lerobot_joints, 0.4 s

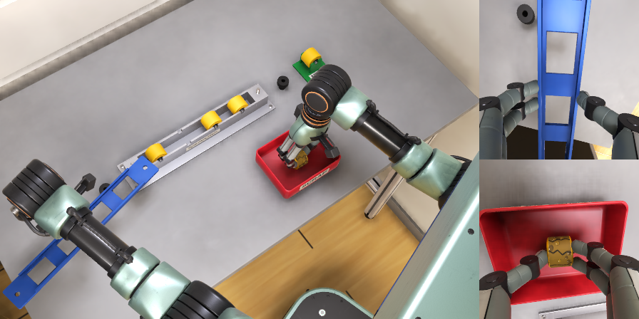R joints -6 0 108 6 -101 -70, 392 -212 44, 3 11 -99, 32 94 11, 25, tips 0 -20 144, 12 22 146, -12 22 146. L joints 40 -2 58 2 -98 -2, 619 210 115, 0 -5 -100, -100 5 0, 41, tips 0 28 144, 12 -30 146, -12 -30 146. Torso joints 861. Base. Camera 205 308 1127, 24 -36 -90, -80 -60 3
{"right_j1.pos": -5.6, "right_j2.pos": -0.1, "right_j3.pos": 108.1, "right_j4.pos": 6.3, "right_j5.pos": -100.7, "right_j6.pos": -70.0, "right_grip.pos": 19, "right_thumb_x.pos": 0.0, "right_thumb_y.pos": -19.9, "right_thumb_z.pos": 144.0, "right_index_x.pos": 11.5, "right_index_y.pos": 21.7, "right_index_z.pos": 146.3, "right_middle_x.pos": -11.5, "right_middle_y.pos": 21.8, "right_middle_z.pos": 146.2, "left_j1.pos": 40.1, "left_j2.pos": -1.6, "left_j3.pos": 58.2, "left_j4.pos": 1.8, "left_j5.pos": -98.1, "left_j6.pos": -1.7, "left_grip.pos": 32, "left_thumb_x.pos": 0.0, "left_thumb_y.pos": 28.4, "left_thumb_z.pos": 144.2, "left_index_x.pos": 11.5, "left_index_y.pos": -29.6, "left_index_z.pos": 146.3, "left_middle_x.pos": -11.5, "left_middle_y.pos": -29.7, "left_middle_z.pos": 145.9, "t1.pos": 861.3, "forward.pos": 0.0, "left.pos": 0.0, "turn_left.pos": 0.0}

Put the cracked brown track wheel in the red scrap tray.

{"right_j1.pos": -5.5, "right_j2.pos": -0.2, "right_j3.pos": 108.4, "right_j4.pos": 6.1, "right_j5.pos": -101.1, "right_j6.pos": -70.0, "right_grip.pos": 31, "right_thumb_x.pos": 0.0, "right_thumb_y.pos": -30.2, "right_thumb_z.pos": 144.7, "right_index_x.pos": 11.5, "right_index_y.pos": 31.6, "right_index_z.pos": 146.5, "right_middle_x.pos": -11.5, "right_middle_y.pos": 31.7, "right_middle_z.pos": 146.4, "left_j1.pos": 40.0, "left_j2.pos": -1.6, "left_j3.pos": 58.3, "left_j4.pos": 1.9, "left_j5.pos": -98.2, "left_j6.pos": -1.7, "left_grip.pos": 21, "left_thumb_x.pos": 0.0, "left_thumb_y.pos": -10.7, "left_thumb_z.pos": 125.2, "left_index_x.pos": 11.5, "left_index_y.pos": 5.3, "left_index_z.pos": 132.3, "left_middle_x.pos": -11.5, "left_middle_y.pos": 5.5, "left_middle_z.pos": 132.2, "t1.pos": 861.4, "forward.pos": -0.1, "left.pos": -0.1, "turn_left.pos": 0.0}
